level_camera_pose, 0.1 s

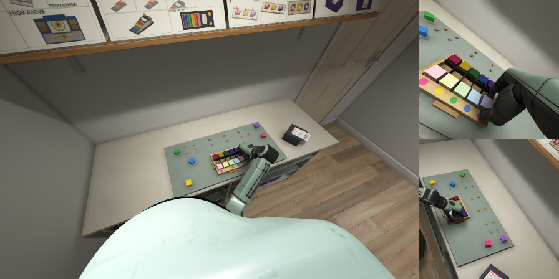R 206 766 444, 0 100 1, -31 -1 95, 15, tips 20 33 149, 20 79 150, 8 54 76, -13 52 68. Base. Camera 826, 0 79 61, 100 0 0
R551692361500600501469499595015t500500500i500500500m500500500r500500500 B500500500

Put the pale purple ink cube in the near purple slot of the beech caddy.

R551692361501600501469499595016t500499500i500501500m500499500
